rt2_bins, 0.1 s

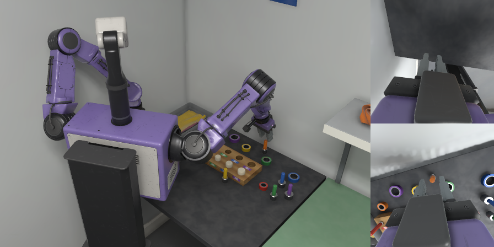R 577 -438 100, 29 -19 -94, -55 -84 0, 36. L 361 100 168, 0 0 -100, -48 -88 0, 20. Base. Camera -874 -492 1159, 79 24 -57, 28 -96 -2

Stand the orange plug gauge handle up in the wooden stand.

0 129 128 124 128 128 128 157 128 128 128 128 128 128 200 128 128 128
